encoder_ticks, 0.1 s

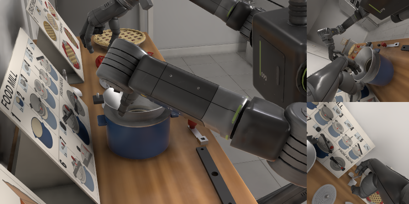R joints 127 38 -94 103 -107 81 -124, 558 -137 195, 13 -15 -98, 98 15 11, 38, tips 15 20 124, 24 73 125, 6 73 125, -10 41 66, -21 39 60. L joints 111 49 -88 86 143 -72 -83, 513 139 161, 22 -34 -91, 39 89 -24, 28, tips 15 -25 124, 24 -68 126, 7 -68 125, -10 -41 66, -22 -39 60. Torso joints 193. Base. Camera 561 841 556, -14 -86 -49, -99 16 0
3488,2475,974,3223,835,2966,632,38,15,20,124,24,73,125,6,73,125,-10,41,66,-21,39,60,3309,2607,1051,3025,3670,1233,1103,28,15,-25,124,24,-68,126,7,-68,125,-10,-41,66,-22,-39,60,193,0,0,2048

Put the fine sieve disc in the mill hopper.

3477,2450,956,3153,823,3001,691,38,15,20,125,24,73,125,6,73,125,-10,41,65,-21,39,60,3349,2556,1050,3008,3651,1240,1186,28,16,-25,124,23,-69,125,7,-68,125,-10,-41,66,-21,-39,59,192,0,0,2048
